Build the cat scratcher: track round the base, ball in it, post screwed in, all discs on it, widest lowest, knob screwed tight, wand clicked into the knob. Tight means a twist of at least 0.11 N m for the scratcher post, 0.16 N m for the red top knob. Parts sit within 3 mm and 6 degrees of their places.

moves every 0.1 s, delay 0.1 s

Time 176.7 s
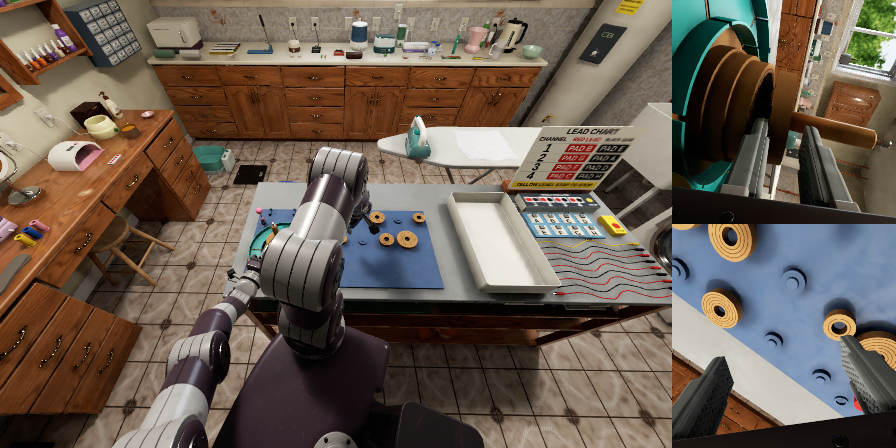C553 R524677389514589543426538444093e502571324 L441687367528519594506402518028e436624267 E431552

R540511500516518499500 L497496491
R532509500513514500500 L498493492
R528508501512513500500 L498493492
R527508501512513500500 L498493492
R533510500513519503500 L491489488501501499500
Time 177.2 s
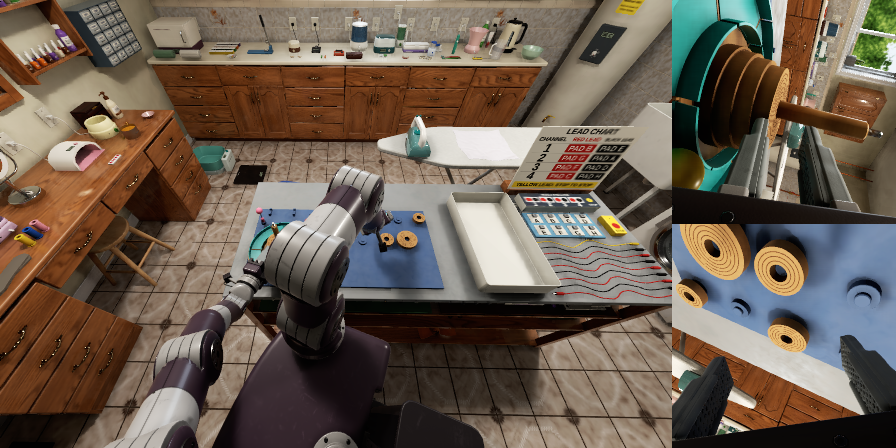C553 R543683391529576557415548480093e510580325 L440685362528520594506402519028e435619265 E431552

R541514500514527509500 L480483481504501498500
R543516500514532514500 L471478475507500498500
R541516499512534517500 L466474471508500497500
R538516498511534518500 L465473470509500497500
R535518498511533517500 L467475472509501497500
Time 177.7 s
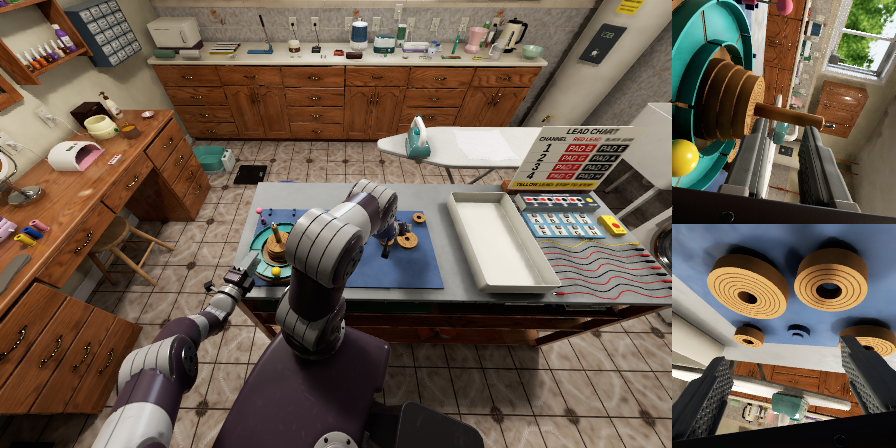C553 R566692391544572553412522542093e519591330 L425673349528508596503400508028e425611259 E431552

R528519498510529515500 L472478476507501498500
R520519498509524512500 L477482481505500498500
R513512498506516507500e502519500 L486488487504500499500e493497496
R505504499e499511498 L494495494
hold
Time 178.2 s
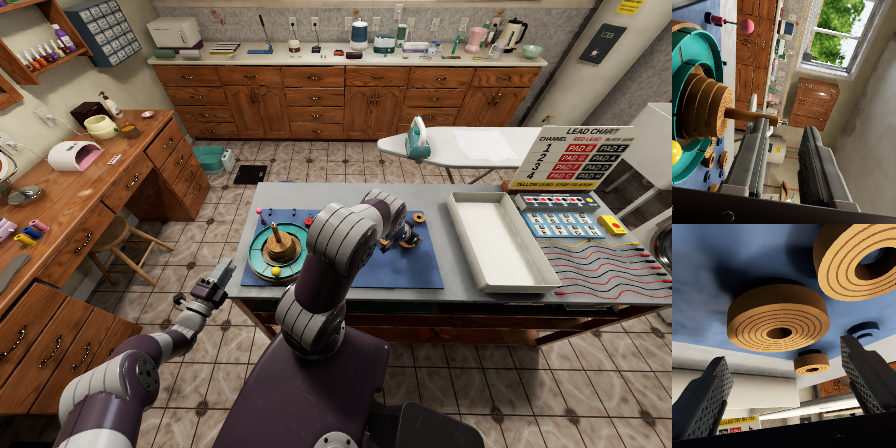C553 R575699391548575546431500572093e523599331 L415664340528500596500400500028e418605254 E431552

hold
R500500499
hold
hold
L499500499
hold
